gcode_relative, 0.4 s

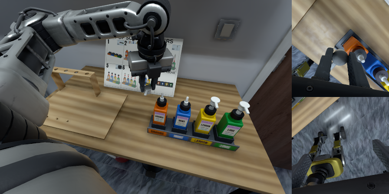R 310 -211 444, 0 0 -100, 0 -100 0, 110. L 376 246 220, 10 14 -98, 80 -60 -1, 26. Base. Head 37 42. Camera 107 50 474, 59 45 -67, 60 -80 0

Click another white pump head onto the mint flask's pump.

T2 G91 G1 X47.5 Y-77.4 Z10.5 A0.0 B0.0 C0.0 S15.3
